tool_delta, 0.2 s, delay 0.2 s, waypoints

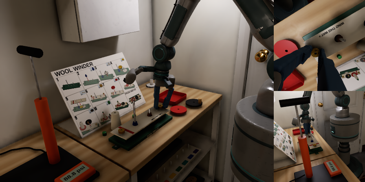R 70 455 944, -13 99 0, -99 -13 -6, 23. Base. Camera 517, -2 37 93, 100 6 0

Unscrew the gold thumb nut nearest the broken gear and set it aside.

R509494499501513393486 B501500500
